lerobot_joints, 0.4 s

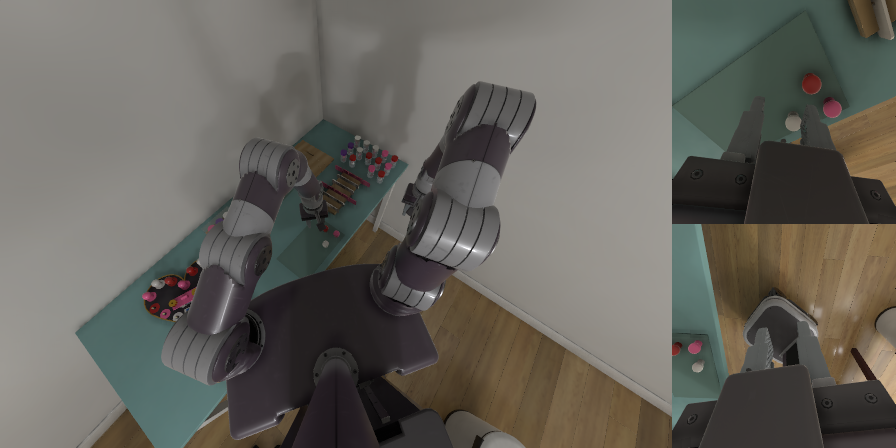R joints 40 10 48 102 0 21 1, 297 -388 203, 0 0 -100, -65 -76 0, 28. L joints -36 66 -6 99 -1 22 30, 408 -64 105, 0 1 -100, -13 -99 -1, 40. Torso joints 813. Base. Head -17 63. Camera 2 -22 888, 43 -13 -89, -30 -95 0
{"right_j1.pos": 39.8, "right_j2.pos": 9.7, "right_j3.pos": 47.6, "right_j4.pos": 101.9, "right_j5.pos": -0.2, "right_j6.pos": 20.8, "right_j7.pos": 0.6, "right_grip.pos": 30, "left_j1.pos": -36.1, "left_j2.pos": 66.1, "left_j3.pos": -5.9, "left_j4.pos": 98.6, "left_j5.pos": -1.1, "left_j6.pos": 21.5, "left_j7.pos": 29.5, "left_grip.pos": 43, "t1.pos": 812.6, "forward.pos": 0.0, "left.pos": 0.0, "turn_left.pos": 0.0, "pan.pos": -17.3, "tilt.pos": 63.1}

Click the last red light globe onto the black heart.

{"right_j1.pos": 39.8, "right_j2.pos": 9.7, "right_j3.pos": 47.7, "right_j4.pos": 102.0, "right_j5.pos": -0.1, "right_j6.pos": 20.8, "right_j7.pos": 0.5, "right_grip.pos": 30, "left_j1.pos": -39.6, "left_j2.pos": 74.5, "left_j3.pos": -6.5, "left_j4.pos": 88.2, "left_j5.pos": -0.4, "left_j6.pos": 23.7, "left_j7.pos": 33.8, "left_grip.pos": 43, "t1.pos": 812.6, "forward.pos": 0.0, "left.pos": 0.0, "turn_left.pos": 0.0, "pan.pos": -17.3, "tilt.pos": 63.1}
